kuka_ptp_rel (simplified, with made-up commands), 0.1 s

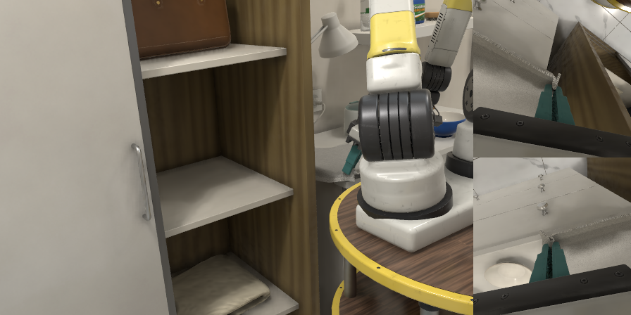R joints 38 25 11 141 6 -12 -35, 472 -313 844, 41 -2 -91, 4 100 0, 5. L joints -51 41 -7 125 -70 25 131, 471 -102 844, 39 14 -91, -33 94 0, 4. Camera -486 808 1340, 82 -47 -32, -52 -85 -8

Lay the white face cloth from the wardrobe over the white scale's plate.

R: PTP_REL {A1 0.36, A2 -0.08, A3 0.00, A4 -0.34, A5 -0.18, A6 0.56, A7 0.07}
R: GRIP(44.5)
L: PTP_REL {A1 0.04, A2 -0.20, A3 -0.36, A4 0.42, A5 -0.44, A6 -0.40, A7 0.38}
L: GRIP(44.4)
